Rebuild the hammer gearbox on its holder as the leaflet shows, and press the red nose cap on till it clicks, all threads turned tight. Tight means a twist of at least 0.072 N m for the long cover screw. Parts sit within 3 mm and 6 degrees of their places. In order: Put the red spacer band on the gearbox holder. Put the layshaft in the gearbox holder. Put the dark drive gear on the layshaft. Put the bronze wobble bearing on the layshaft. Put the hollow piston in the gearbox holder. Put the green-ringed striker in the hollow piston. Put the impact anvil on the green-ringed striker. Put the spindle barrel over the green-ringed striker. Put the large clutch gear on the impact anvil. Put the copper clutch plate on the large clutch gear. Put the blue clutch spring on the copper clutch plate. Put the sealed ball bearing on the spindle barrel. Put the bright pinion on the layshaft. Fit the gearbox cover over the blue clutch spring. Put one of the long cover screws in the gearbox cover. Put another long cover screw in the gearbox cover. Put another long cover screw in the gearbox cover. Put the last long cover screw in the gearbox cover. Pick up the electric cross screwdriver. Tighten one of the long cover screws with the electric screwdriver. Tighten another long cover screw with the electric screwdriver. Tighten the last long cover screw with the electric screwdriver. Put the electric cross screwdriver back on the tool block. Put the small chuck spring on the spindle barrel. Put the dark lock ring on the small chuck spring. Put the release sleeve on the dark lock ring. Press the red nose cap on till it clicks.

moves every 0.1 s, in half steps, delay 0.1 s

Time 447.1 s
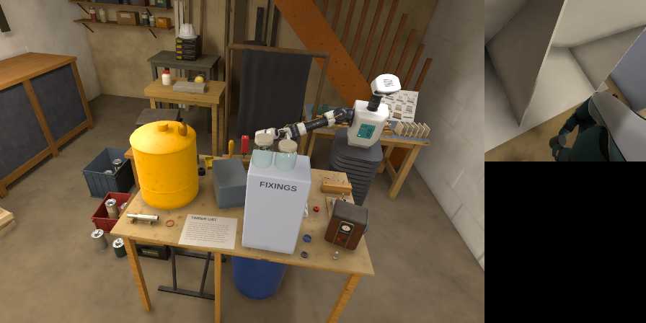C535 R554747579500600500541500409004t515533624i516559625m506544565r490541557l479540552e598717653

R502464503m500501498r499501499l500501499
R504440502
R504418502
R503404501r500502499l500501500
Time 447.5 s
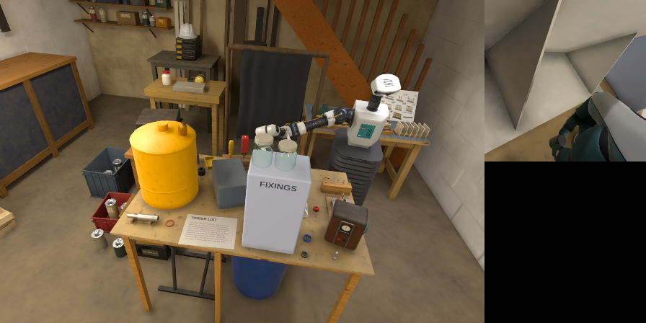C535 R554739580500600500541500409004t516533624i516559625m506545563r490542556l478541551e597715653

R503400501
R505414501
R504432502
R504454502
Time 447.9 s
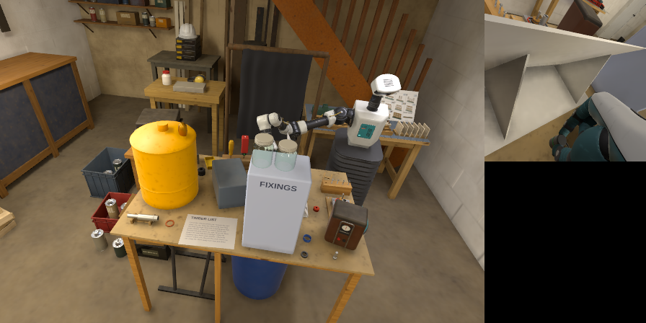C535 R554721579500600500541500409004t516533624i516559625m506545563r490543556l478542551e596709646

R504478502
hold
hold
R503492501
R504482502e503486493
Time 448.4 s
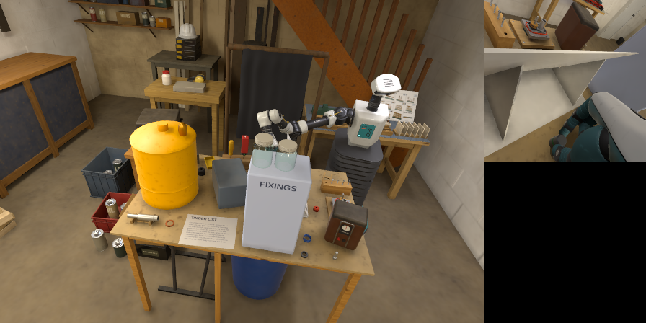C535 R554717580500600500541500409004t516533624i516559625m506545563r490543556l478542551e596707643

R504470502e504474495
R505458504e506460494
R505452504e508454490
R504444502e508446486
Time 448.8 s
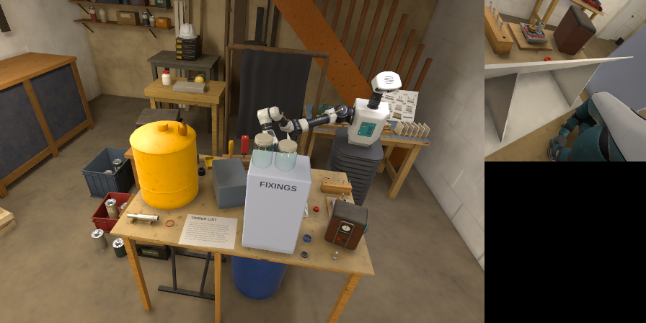C535 R554712580500600500541500409004t516533624i516559625m506545563r490543556l478542551e597702642

R503444501e510444485
R503446501498500501500e509444488
R504452502e508448493
R505454501e508450493
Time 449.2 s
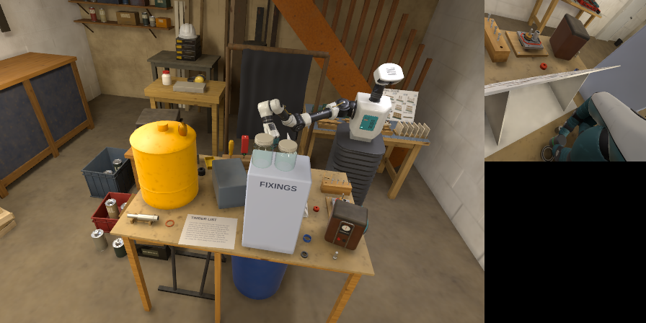C535 R554701580500600499541499409004t516533624i516559625m506545563r490543556l478542551e599691640

R504454502e508448490
R503456501e508448490
R504456500e507450491
R505458501e508450493
